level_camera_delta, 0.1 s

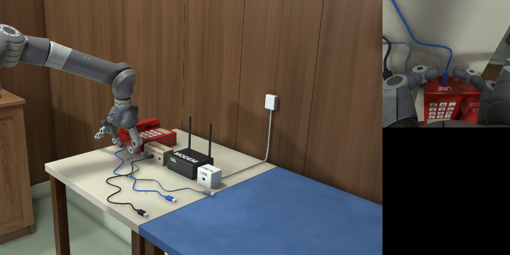R -231 599 1546, -1 99 15, -76 -11 64, 25, tips 0 -26 158, 30 123 159, 0 23 160, -30 124 157. Base. Camera 1409, 1 31 95, 100 -3 0

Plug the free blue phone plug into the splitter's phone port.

R508484475501502499499t500500500i500502498m500500500r500500500 B500500500
